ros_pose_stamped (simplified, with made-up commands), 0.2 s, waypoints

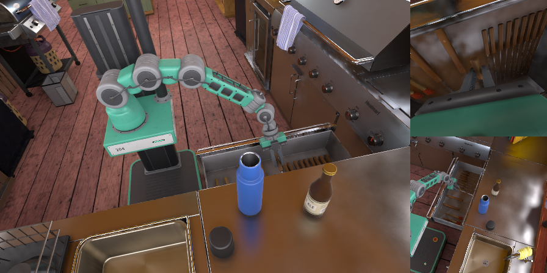R 257 623 584, 38 15 -91, 3 98 18, 19. Camera 904 281 1523, -70 3 -71, 17 98 -13
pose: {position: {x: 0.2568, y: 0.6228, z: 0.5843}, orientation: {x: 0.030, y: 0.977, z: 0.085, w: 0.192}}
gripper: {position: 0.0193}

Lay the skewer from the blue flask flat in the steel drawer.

pose: {position: {x: 0.2646, y: 0.6249, z: 0.5530}, orientation: {x: 0.042, y: 0.976, z: 0.108, w: 0.183}}
gripper: {position: 0.0010}
